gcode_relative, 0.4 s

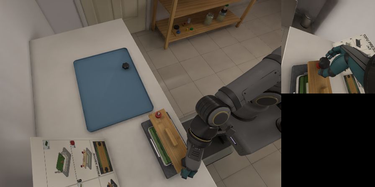R 468 109 133, 0 -1 -100, 69 73 -1, 47, tips 13 9 104, 20 69 105, 5 69 105. Base. Camera 631 92 674, -20 -45 -87, -92 38 1

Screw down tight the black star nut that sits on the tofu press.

G91 G1 X-0.1 Y0.1 Z0.5 A0.1 B0.2 C49.1 S47.7
